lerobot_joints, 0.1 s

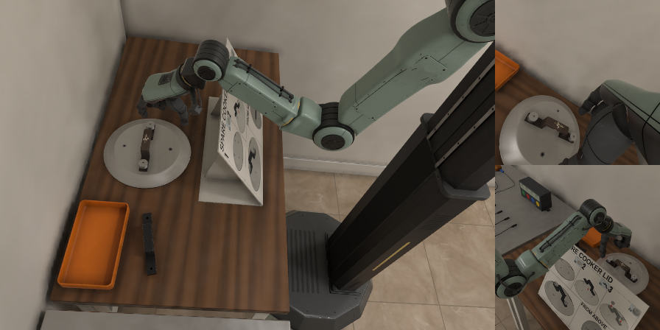R joints 7 14 105 -5 -82 -2, 646 -77 1058, -3 -9 -100, 99 -15 -1, 62, tips 19 1 149, 20 111 150, 8 53 90, -14 48 80. Torso joints 834. Base. Camera 499 588 1862, -9 -55 -83, -99 -3 13
{"j1.pos": 7.2, "j2.pos": 13.6, "j3.pos": 104.8, "j4.pos": -5.0, "j5.pos": -82.1, "j6.pos": -1.6, "grip.pos": 54, "thumb_x.pos": 19.0, "thumb_y.pos": 0.7, "thumb_z.pos": 148.9, "index_x.pos": 19.8, "index_y.pos": 111.2, "index_z.pos": 150.1, "middle_x.pos": 7.8, "middle_y.pos": 52.5, "middle_z.pos": 90.1, "ring_x.pos": -13.6, "ring_y.pos": 48.3, "ring_z.pos": 80.1, "t1.pos": 833.6, "forward.pos": 0.0, "left.pos": 0.0, "turn_left.pos": 0.0}

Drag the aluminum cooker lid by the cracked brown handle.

{"j1.pos": 7.4, "j2.pos": 13.5, "j3.pos": 99.3, "j4.pos": -5.3, "j5.pos": -75.7, "j6.pos": -1.3, "grip.pos": 54, "thumb_x.pos": 19.4, "thumb_y.pos": 0.1, "thumb_z.pos": 148.8, "index_x.pos": 19.8, "index_y.pos": 111.2, "index_z.pos": 150.0, "middle_x.pos": 7.8, "middle_y.pos": 52.5, "middle_z.pos": 90.4, "ring_x.pos": -13.6, "ring_y.pos": 49.0, "ring_z.pos": 79.7, "t1.pos": 833.6, "forward.pos": 0.0, "left.pos": 0.0, "turn_left.pos": 0.0}
